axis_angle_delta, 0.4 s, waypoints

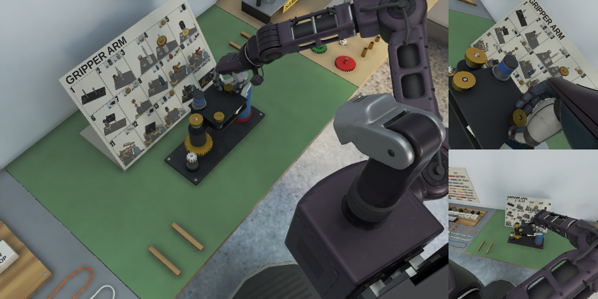R 540 -48 178, 0 -1 -100, 76 64 -1, 27, tips 13 20 105, 21 60 106, 5 59 105, -8 34 53, -18 33 47. Base. Camera -76 314 1022, 46 -26 -85, -49 -87 0

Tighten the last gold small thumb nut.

position: 0.1 0.0 0.0; rotation: 0.02 0.00 1.00 39.0; thumb: 0.0 0.0 0.0; index: 0.0 0.0 0.0; middle: 0.0 -0.1 0.0; ring: 0.0 0.0 0.2; little: 0.0 0.0 0.0
base: 0.0 0.0 -0.1
